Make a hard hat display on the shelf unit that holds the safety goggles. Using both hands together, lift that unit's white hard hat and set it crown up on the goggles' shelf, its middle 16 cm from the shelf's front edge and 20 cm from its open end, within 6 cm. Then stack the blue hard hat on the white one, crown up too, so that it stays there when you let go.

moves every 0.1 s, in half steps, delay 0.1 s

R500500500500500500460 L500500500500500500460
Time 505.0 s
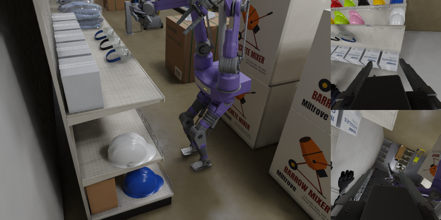C533 R469611672534507406589531534080e550589722 L520595578432573497532527409080e605587662

R502512496499502506460 L498512494500502500460
R505532487500504514460 L494528485499502498460
R511550478500506524500 L490544475497504499500
R513564474499508530500 L487554470497506499500
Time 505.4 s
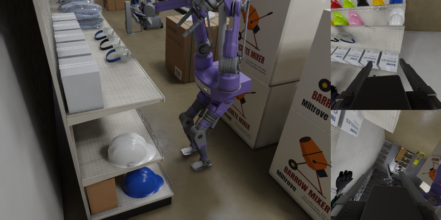C533 R470616670531509405587538532080e551588721 L520599575432573498531526409080e605587662

R514572471501508533500 L486562469496506498500
R513574469502508535460 L486566469496506498460
R513576469502508535460 L484566467496506498460
R514576468505508535460 L485566464496506498460
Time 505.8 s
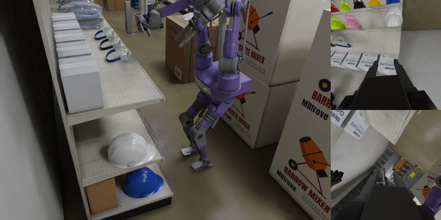C533 R473631663523515404576559527036e555587721 L516613569433574499527523407039e604587659

R514576468505508535471 L486568466496506498469
R513576469505506535500 L486570466496508498500
R513578469508504536500 L484570467496508498500
R510578469508504536500 L484570467496506498500
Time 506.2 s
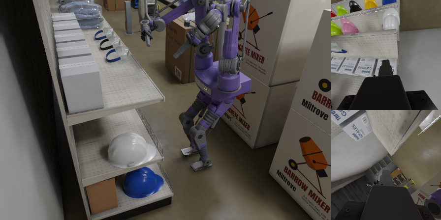C533 R476648656512523404559576526000e558587720 L513628561433575501522521405000e602586654

R510578469508504536500 L484572467494506499500
R509578467510504535500 L484574467494506499500
R509578467511504534500 L484574467496506498500
R509576467512504535500 L483574468496506498500
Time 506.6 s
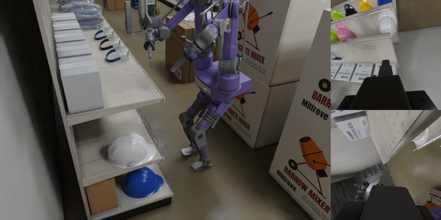C533 R478666649502531405537588529000e557587720 L510644554434575501517517403000e598586646

R506576467512502535500 L484576470497506499500
R503576466514502534500 L482576471496506501500
R500576466516502533500 L481578472494508499500
R500576466516500533500 L481580472496508498500
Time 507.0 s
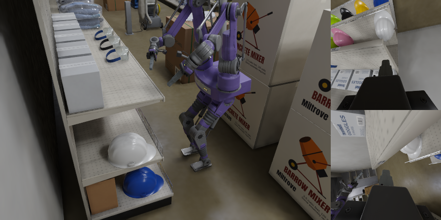C533 R479682642491539408514592537000e551588718 L506661547434575503512514402000e593587636

R497576463516500533500 L481580472496506498500
R494574463517498532500 L482582474496506498500
R494574463519498531500 L481584476494508499500
R491574462519498531500 L480584478496508501500
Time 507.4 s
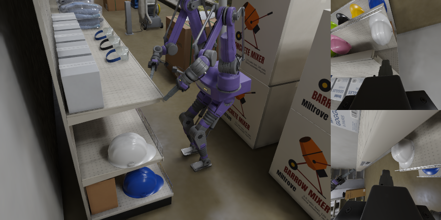C533 R478699633482546413491587548000e541593712 L501679541435576504507511401000e586590624

R488572462519498531500 L477586477497506499500
R485572461522496531500 L475588478496506498500
R484572460522496531500 L475590481494508499500
R481574459522496528500 L476592483496508501500
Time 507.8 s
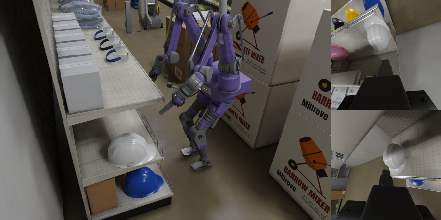C533 R475715625472552420470575559000e530601701 L496698537436576505501508400000e578597611

R479574459523496526500 L475596481497508499500
R476574458523498526500 L473598482496506498500
R475574457523498523500 L471598486494506499500
R475574457521498520500 L471598486496506501500
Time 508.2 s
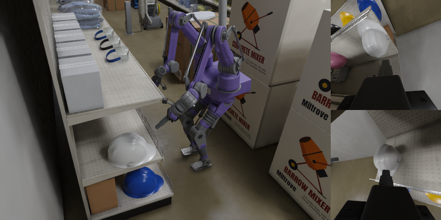C533 R471732615462558428455556569000e522612689 L490719533436577506496505400000e570608598

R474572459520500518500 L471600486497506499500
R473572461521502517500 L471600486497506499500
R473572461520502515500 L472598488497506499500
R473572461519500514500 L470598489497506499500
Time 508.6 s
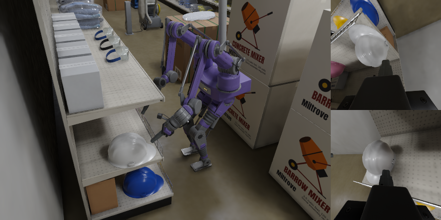C533 R465748606454563437448538577000e519625677 L484741530436576507491502400000e561624587

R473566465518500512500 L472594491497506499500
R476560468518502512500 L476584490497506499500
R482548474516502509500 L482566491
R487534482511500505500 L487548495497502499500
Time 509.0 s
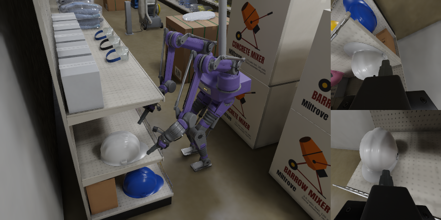C533 R459762598448566446446523581000e517639669 L478761528436577509487501401000e555642580

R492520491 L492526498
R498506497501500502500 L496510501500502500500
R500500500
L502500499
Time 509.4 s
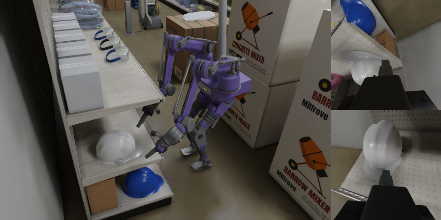C533 R458765597446567448445519582000e517644666 L476766527436577509485500401000e554649579

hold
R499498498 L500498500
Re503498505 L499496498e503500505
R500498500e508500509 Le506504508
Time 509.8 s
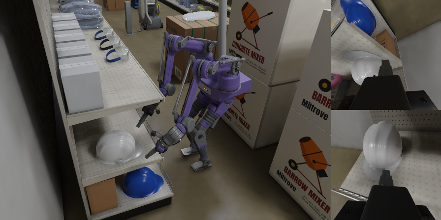C533 R457765596446567448445519582000e517644666 L476766527437577509485500401000e554649579

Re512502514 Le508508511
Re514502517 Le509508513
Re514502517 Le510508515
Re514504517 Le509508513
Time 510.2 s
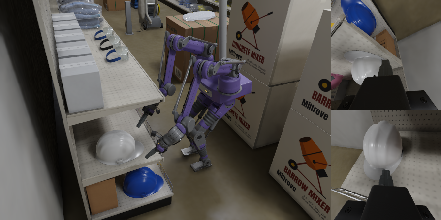C533 R458765597446567448445519582000e519644668 L476766527437577510485500401000e555651581

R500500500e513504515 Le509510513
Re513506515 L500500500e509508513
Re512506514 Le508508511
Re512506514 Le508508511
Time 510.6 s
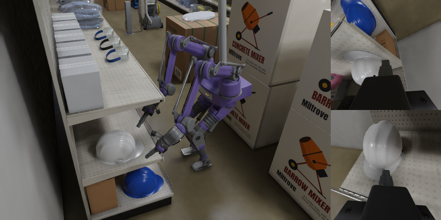C533 R458765597446567448445519582000e522645671 L476766527437577509485500401000e557653583

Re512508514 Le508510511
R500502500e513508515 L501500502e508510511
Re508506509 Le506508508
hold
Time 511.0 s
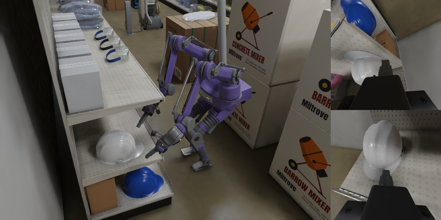C533 R458765597446567448445519582000e524647674 L476766527437577509485500401000e559655585

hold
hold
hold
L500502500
